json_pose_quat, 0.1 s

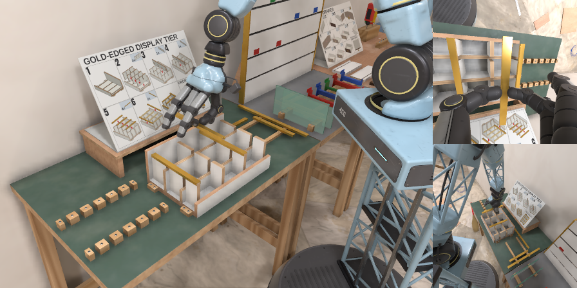R 562 -143 215, 25 19 -95, 75 58 32, 9, tips 0 -18 158, 30 95 176, 0 14 160, -30 95 176. Base. Camera 674 797 768, -15 -82 -55, -99 16 3
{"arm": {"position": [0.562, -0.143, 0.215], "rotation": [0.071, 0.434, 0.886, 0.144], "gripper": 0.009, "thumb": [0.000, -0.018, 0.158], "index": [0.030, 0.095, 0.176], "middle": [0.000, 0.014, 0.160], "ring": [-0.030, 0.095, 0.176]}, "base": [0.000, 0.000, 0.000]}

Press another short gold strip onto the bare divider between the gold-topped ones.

{"arm": {"position": [0.553, -0.145, 0.159], "rotation": [0.068, 0.435, 0.886, 0.147], "gripper": 0.000, "thumb": [0.000, -0.012, 0.155], "index": [0.030, 0.094, 0.176], "middle": [0.000, 0.005, 0.155], "ring": [-0.030, 0.096, 0.176]}}
